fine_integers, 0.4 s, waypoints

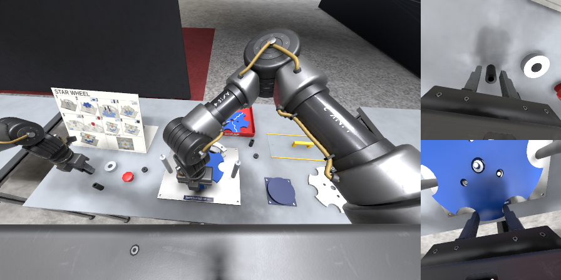R 296 48 107, 0 0 -100, -8 -100 0, 51. L 396 583 20, 0 0 -100, -8 -100 0, 40. Base. Head 0 54. Camera 123 1 639, 58 0 -81, 0 -100 0
29601,4843,10716,-31374,1285,34,5143,39556,58279,1972,31378,-1329,-22,4021,0,0,0,-11,9481

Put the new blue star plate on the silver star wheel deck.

29610,4860,9751,-31374,1288,-70,4150,39525,58266,1981,31381,-1329,-21,4021,2,3,-2,-11,9481
